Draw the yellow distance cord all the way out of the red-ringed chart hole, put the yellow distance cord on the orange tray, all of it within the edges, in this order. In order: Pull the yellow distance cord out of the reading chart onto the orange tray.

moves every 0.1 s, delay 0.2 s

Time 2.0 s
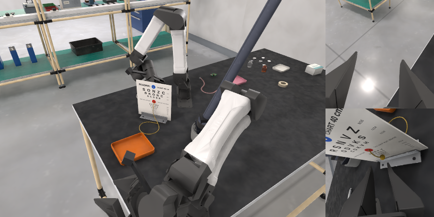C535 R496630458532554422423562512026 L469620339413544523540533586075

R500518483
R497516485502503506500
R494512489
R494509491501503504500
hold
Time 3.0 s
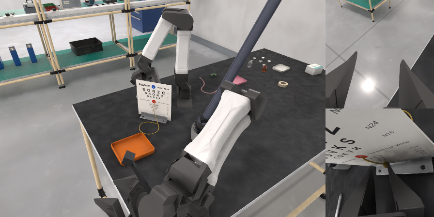C535 R499637452528559425419557515026 L469620339413544523540533586075

hold
hold
hold
hold
hold
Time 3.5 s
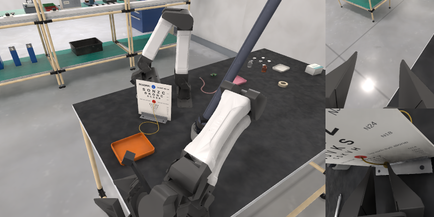C535 R499637452528559425419557515026 L469620339413544523540533586075

hold
hold
hold
R498499499499501500500
R499500501503499496500
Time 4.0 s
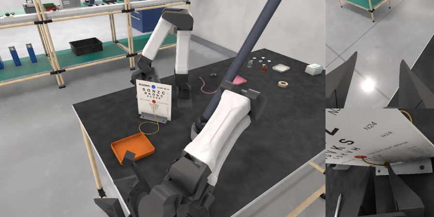C535 R499637452528559425419557515026 L469620339413544523540533586075

R499502503508496491500
R497504503512494487500
R499508504515493485500
R500510503515493486500
R501512502514494489500
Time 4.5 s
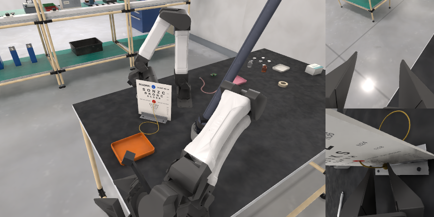C535 R497637452538562431424563515025 L469620339413544523540533586075

R502513502512496492500
R503513501509497495500
R500499500498501502500
hold
L500500500
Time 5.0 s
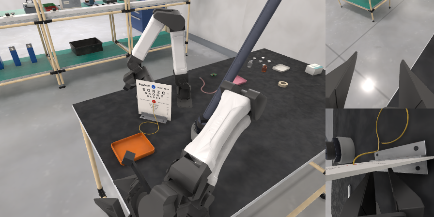C535 R497638452545563437428568517026 L469620339413544523540533586075

R499497498497500502500
hold
hold
hold
hold
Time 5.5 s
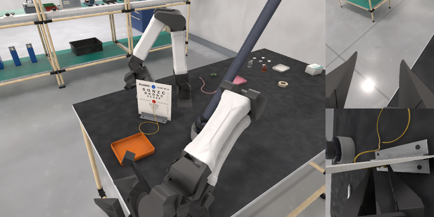C535 R497638452544563436428567517026 L469620339413544523540533586075

hold
hold
hold
hold
hold
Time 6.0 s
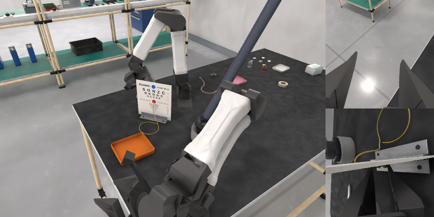C535 R497638452544563436428567517026 L469620339413544523540533586075

hold
hold
hold
hold
hold
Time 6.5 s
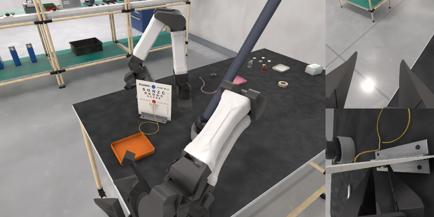C535 R497638452544563436428567516026 L469620339413544523540533586075

hold
hold
hold
hold
hold
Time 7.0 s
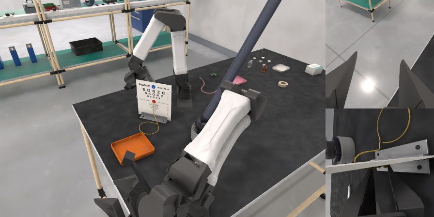C535 R497638452544563436428567516026 L469620339413544523540533586075

hold
hold
hold
hold
hold
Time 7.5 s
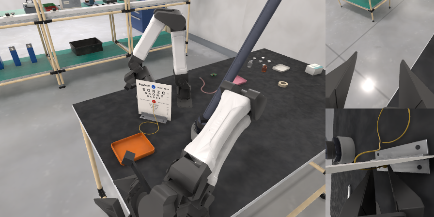C535 R497638452544563436428567516026 L469620339413544523540533586075

hold
hold
hold
hold
hold
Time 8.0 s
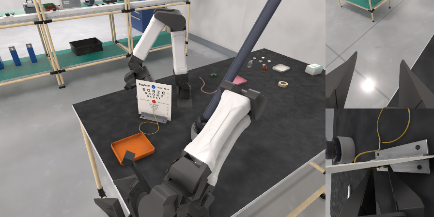C535 R497638452544563436428567516026 L469620339413544523540533586075

hold
hold
hold
hold
hold
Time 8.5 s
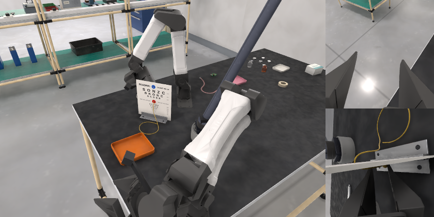C535 R497638452544563436428567516026 L469620339413544523540533586075

hold
hold
hold
hold
hold
